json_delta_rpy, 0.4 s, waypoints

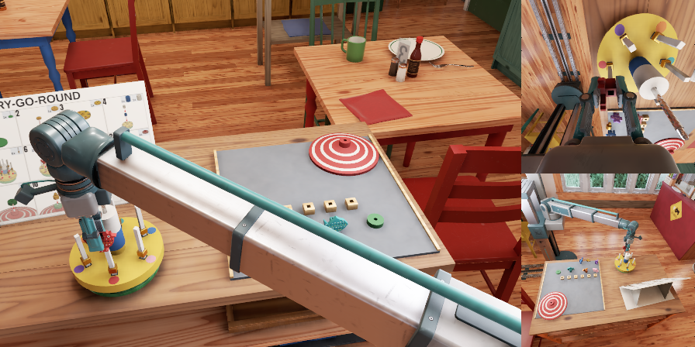R 734 -563 1019, 0 0 -100, -2 -100 0, 24. Base. Camera 526 73 1649, -13 -77 -63, -98 18 -1

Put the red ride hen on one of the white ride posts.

{"arm": {"position": {"x": 0.0, "y": 0.0, "z": -13.4}, "grip": 0.15}, "base": {"forward": -0.2, "left": 0.0, "turn_left": 0.0}}
